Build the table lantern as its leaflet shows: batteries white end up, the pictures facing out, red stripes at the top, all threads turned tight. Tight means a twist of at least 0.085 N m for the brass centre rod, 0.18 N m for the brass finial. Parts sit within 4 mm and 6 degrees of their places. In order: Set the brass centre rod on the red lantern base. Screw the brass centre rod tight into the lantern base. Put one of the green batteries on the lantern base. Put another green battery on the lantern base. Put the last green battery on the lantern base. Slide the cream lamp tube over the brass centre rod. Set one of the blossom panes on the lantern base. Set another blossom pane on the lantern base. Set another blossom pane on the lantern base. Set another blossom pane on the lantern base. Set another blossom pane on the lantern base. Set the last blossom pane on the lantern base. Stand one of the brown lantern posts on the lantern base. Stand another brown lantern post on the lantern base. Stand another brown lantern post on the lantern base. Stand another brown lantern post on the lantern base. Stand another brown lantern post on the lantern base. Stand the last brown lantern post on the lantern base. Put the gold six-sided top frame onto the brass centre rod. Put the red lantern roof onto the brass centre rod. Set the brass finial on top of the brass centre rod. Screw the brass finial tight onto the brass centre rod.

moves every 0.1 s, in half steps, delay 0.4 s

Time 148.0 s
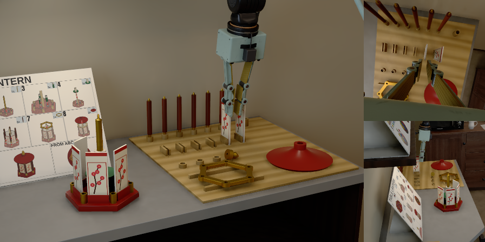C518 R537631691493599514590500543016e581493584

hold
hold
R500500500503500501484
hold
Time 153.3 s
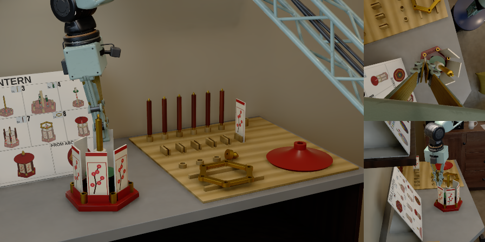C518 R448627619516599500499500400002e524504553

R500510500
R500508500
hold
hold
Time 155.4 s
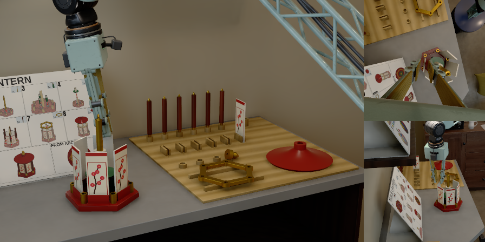C518 R452620621516599502507501400026e530498552

R616512567501440497500
R616514567502440499500
R614512568502440499500
R613512566502440499500
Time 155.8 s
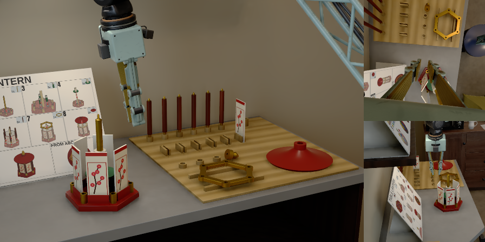C518 R475618634513599507547500412026e545489554

R613514566503438496500
R613516566503440496500
R611514562502442499500
R610512563502444499500
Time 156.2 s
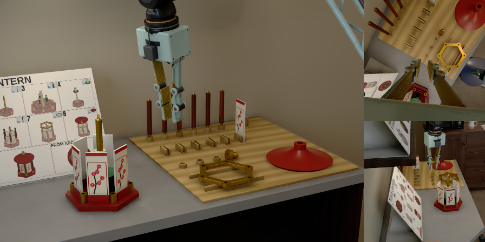C518 R498621648508599512580501440026e560483558

R606514560502444499500
R601514558501446497500
R600514557501448497500
R600512557504448498500
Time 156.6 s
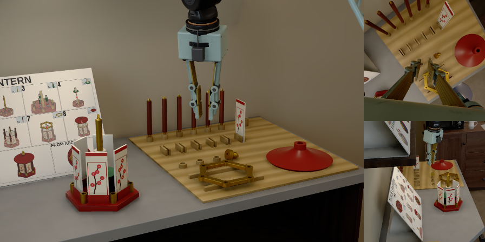C518 R522624662502599515598501480026e574480564

R586512561504452498500
R560514567502462499500
R528514564501476497500
R504510551
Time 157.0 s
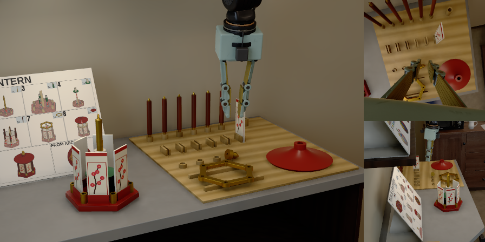C518 R542627674496599514598501519026e586481571

R492504530504498498500
hold
R496500502
hold
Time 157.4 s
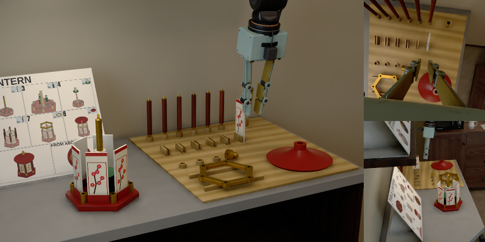C518 R554630687493599513590501543026e591487580

hold
hold
R493502512500500500490
R486506527
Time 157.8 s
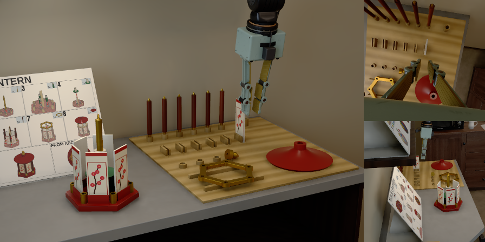C518 R552630690493599514590500543026e590487581

R476512547
R472512558
R474512552
R482508537
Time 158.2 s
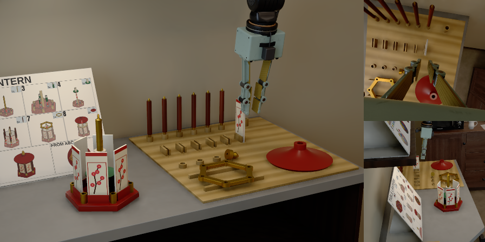C518 R551630691493599515590500543021e589489583

R492502520
hold
hold
hold
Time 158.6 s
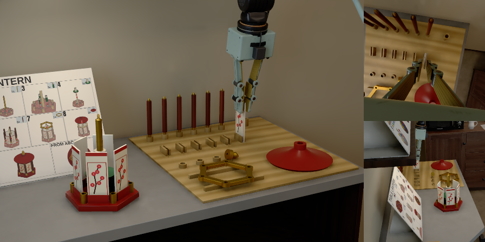C518 R547632701494599513590500543016e586496589

R500500500500500500484
hold
hold
hold
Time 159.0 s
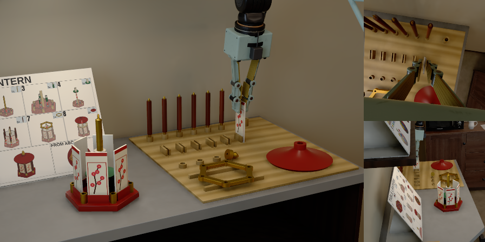C518 R546633703493599514590500543016e586498591

hold
hold
hold
hold
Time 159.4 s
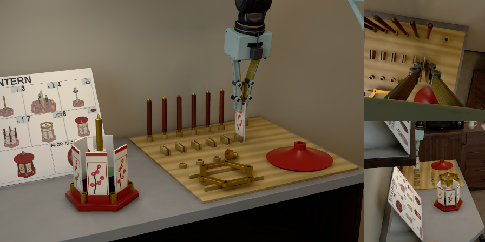C518 R545633703493599514590500543003e586498591

R500478500
R496458497500496500500
R479450475500476500500
R454464451500450500500
R436478431500430500500
R428488423500420500500
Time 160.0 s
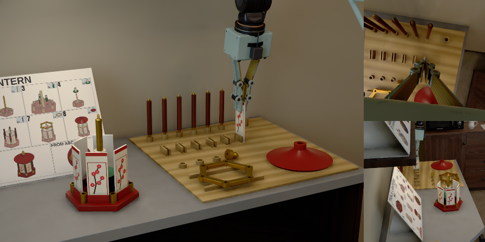C518 R545630703493599514590500543002e586496589

R426496420497418499500
R425496416496414500500
R422494415496412500500
R421494413496410502500
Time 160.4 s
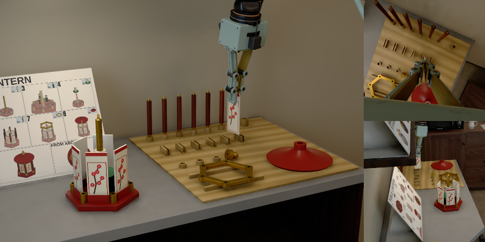C518 R536623692489599512568498574002e583490581

R419494412496410502500
R417496409496406500500
R413496406496404500500
R415496405496402500500
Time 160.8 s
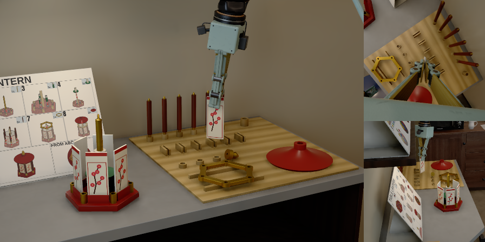C518 R520622675485599504512498599002e577487575

R416496407496404500500
R416496407496404500500
R414496408496404500500
R416496407497404499500
